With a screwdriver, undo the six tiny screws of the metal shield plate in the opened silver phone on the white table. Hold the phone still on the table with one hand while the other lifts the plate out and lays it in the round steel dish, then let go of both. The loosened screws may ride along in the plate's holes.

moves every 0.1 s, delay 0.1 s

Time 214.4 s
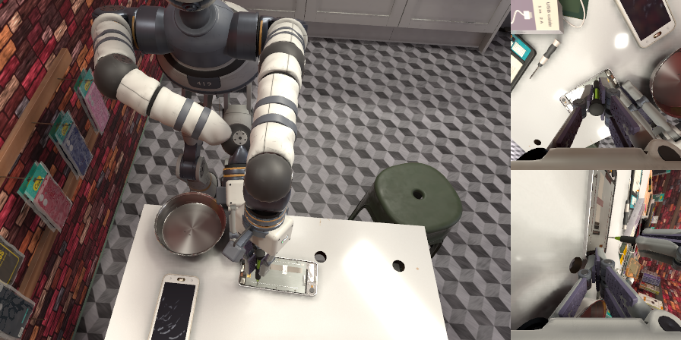C554 R495680328504555417503417445000e433626397 L504664315498599485419507558010e514612390

L500499499500519497500
L500499499499543494500
L500500499499554492500
L499500499499556491500
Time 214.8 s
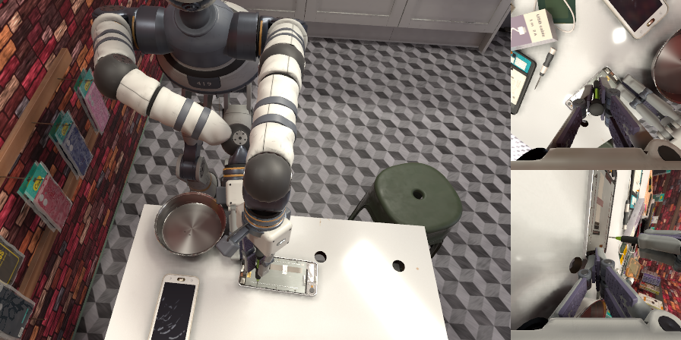C554 R495680328504555417503417445000e433626397 L504664315498599485444511582010e514613390

R500503500 L499501499499557491500
L500501500499557492500
R500504500 L500501500499557492500
L499500500499558491500
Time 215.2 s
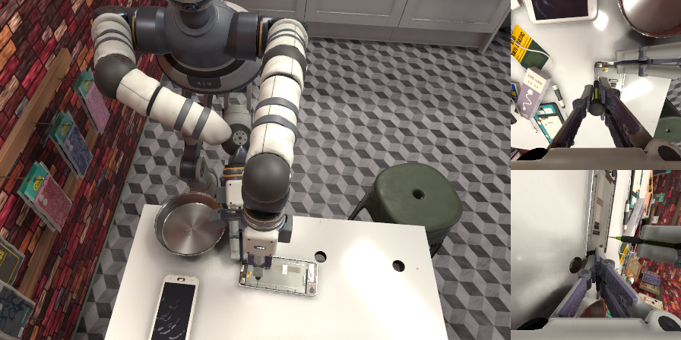C554 R495680328504556417504417445000e433626397 L504664315498599485522515596010e515614389

L499500500499557491500e506501500
L500500500499557491500
L500500500499557492500
L500501500499557492500
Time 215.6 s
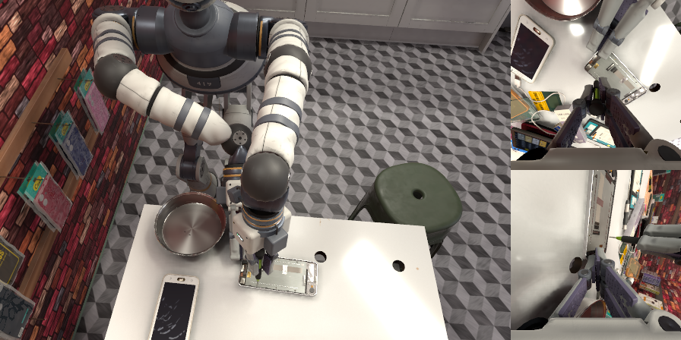C554 R495680328504555417504417445000e433626397 L504663315498599485586509550010e517614389

L500501500499558491500
L500500500499557491500
L500500500499556491500
L500501501499556492500
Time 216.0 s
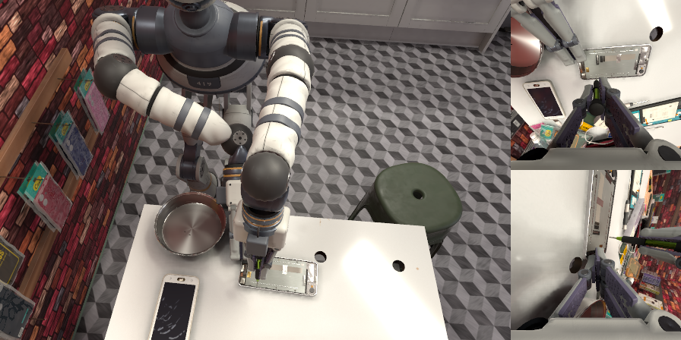C554 R495680328505555417504417445000e433626397 L504663315498599485596497471010e518614389

L500501500499557491500
L500500500499557491500
L501500500499557491500
L501500500499557492500
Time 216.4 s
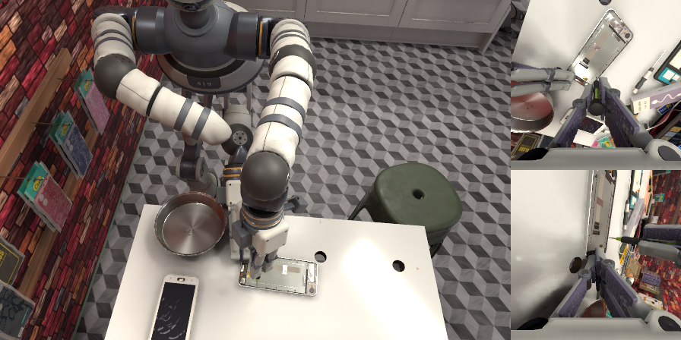C554 R495680328505555417503417445000e433626397 L504664315498599485543487411010e519613389

L501501499499557492500
L501501499499557491500
L501500499499557491500
L500500499499556491500
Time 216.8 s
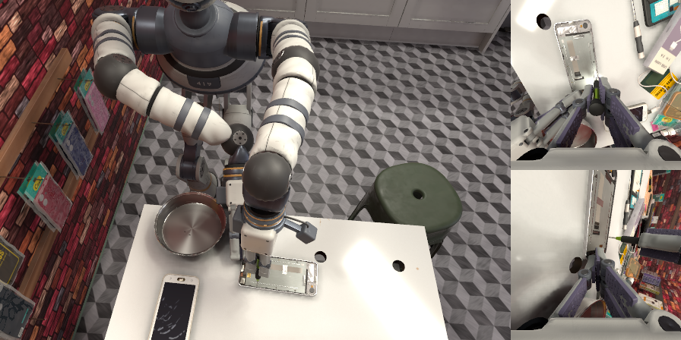C554 R495680328505555417504417445000e433626397 L504664315498599485463486408010e520614389

L500500499499557492500
L500501499499557492500
L501501499499557492500
L500502499499553492500
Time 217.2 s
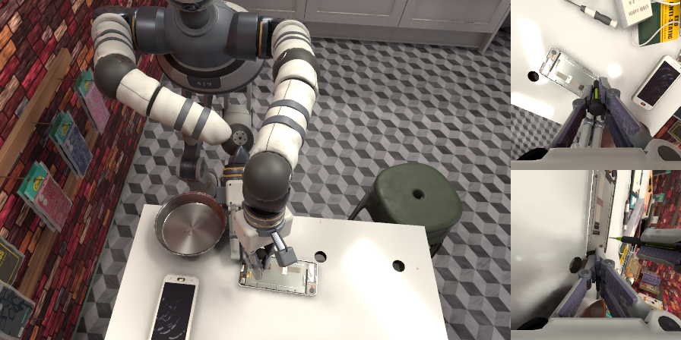C554 R495680328505555417504417445000e433626397 L504664315498599485407493464010e521615389

L500502499499535495500
L500503499
L500503499
L500504499
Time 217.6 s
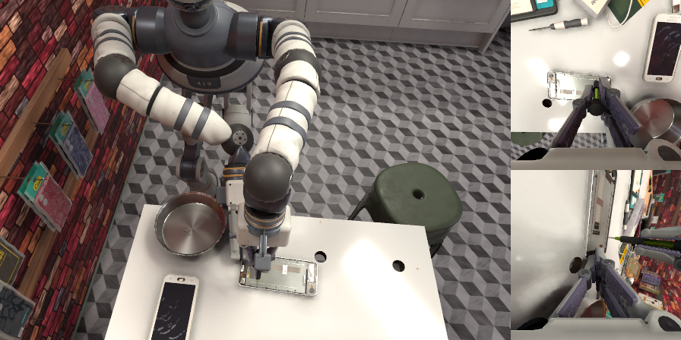C554 R495680328505555417504417445000e433626397 L504664315498599485400498504010e522615388

hold
hold
L500504499501477503500
L500504500501455506500
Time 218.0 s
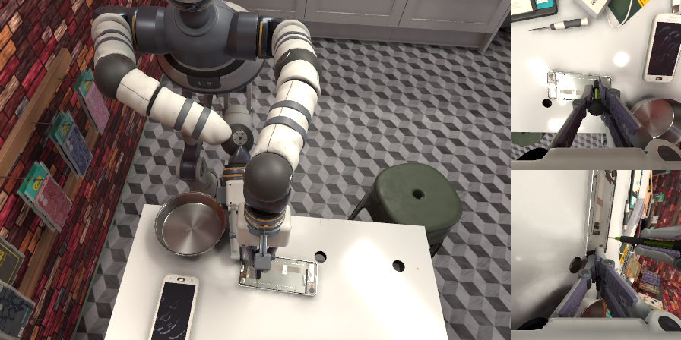C554 R495680328505555417504417445000e433626397 L504664315498599485400498502010e522615388

L500504500501444508500e503498500
L500504500501442509500
L500504500502441509500
L500504499502441509500
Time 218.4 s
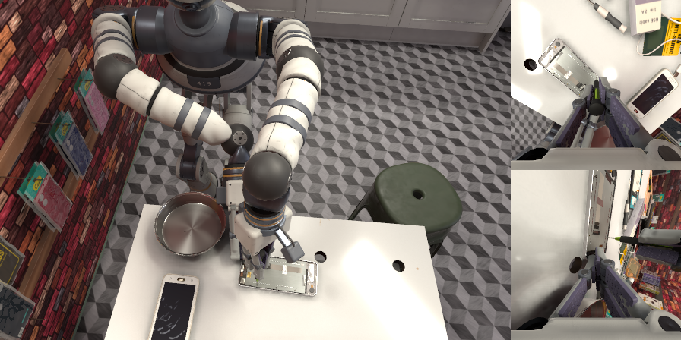C554 R495680328505555417504417445000e433626397 L504664315498599484428487432010e523614389

L500504499502442509500
L499504500502442508500
L499504499502441508500
L499504499502441508500
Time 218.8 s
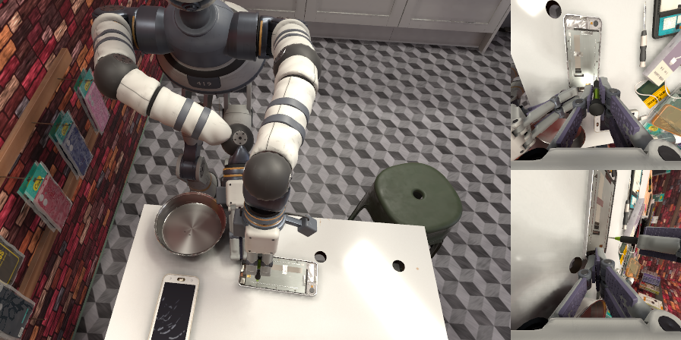C554 R495680328504555417504417445000e433626397 L504664315498599485502485401010e521613389

L500504499502442509500
L500504499501443509500
L500504499502443509500
L499504499502442508500
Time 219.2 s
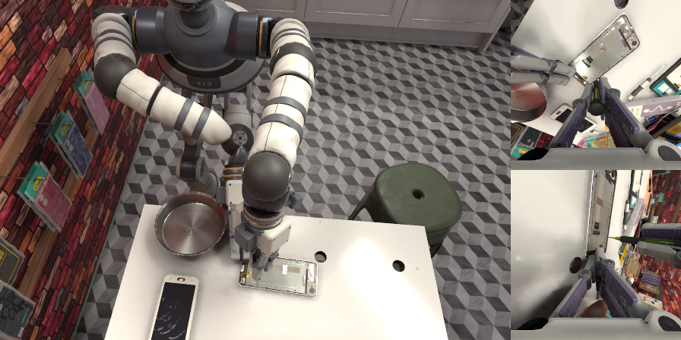C554 R495680328505555417503417445000e433626397 L504664315498599484575491434010e519613390

L499504499502442508500
L500504499501441509500
L500504499502441509500
L500504498502442509500
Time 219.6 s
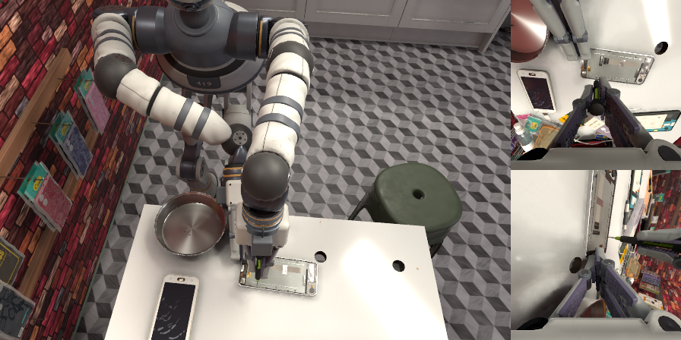C554 R495680328504555417503417445000e433626397 L504664315498599484599504509010e518612390

L500504499502442509500
L500504499501442509500
L500504499502442509500
L500504499502443509500
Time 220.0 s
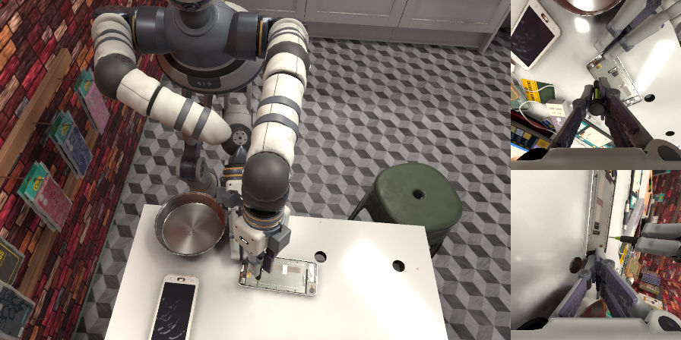C554 R495680328504555417503417445000e433626397 L504664315498599484560514579010e516612390

L501504499502442509500
L501504499502442509500
L500504500502442509500
L500504500502442508500
